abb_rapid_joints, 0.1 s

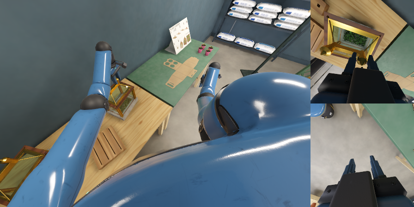R joints 53 44 52 0 -96 -131, 443 -690 104, 0 0 -100, 98 -20 0, 46. L joints -23 66 41 0 -106 68, 690 -41 284, 0 0 -100, 71 -71 0, 36. Torso joints 704. Base. Camera 92 -32 816, 48 -25 -84, -46 -89 0
T_ROB_R: MoveAbsJ [52.6,43.6,52.4,0.1,-95.9,-131.0], vmax, fine, tool0;
T_ROB_R: g_MoveTo 46.4;
T_ROB_L: MoveAbsJ [-22.9,65.7,40.8,-0.2,-106.3,67.8], vmax, fine, tool0;
T_ROB_L: g_MoveTo 35.6;
Set_torso [704.0];
Set_base [0.0,0.0,0.0];

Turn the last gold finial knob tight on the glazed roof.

T_ROB_L: MoveAbsJ [-22.9,66.0,40.3,-0.2,-106.2,96.8], vmax, fine, tool0;
Set_base [0.1,0.1,0.0];
